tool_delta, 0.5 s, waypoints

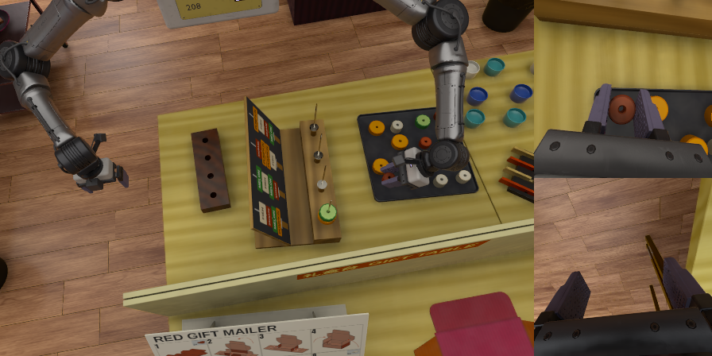R -518 960 428, 0 100 0, 99 0 15, 94. L 290 958 427, -67 74 3, 4 0 100, 31. Base. Camera 1047, -5 91 41, 100 5 0

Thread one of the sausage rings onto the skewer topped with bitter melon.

R500499499 L613453482498500502497 B500500500
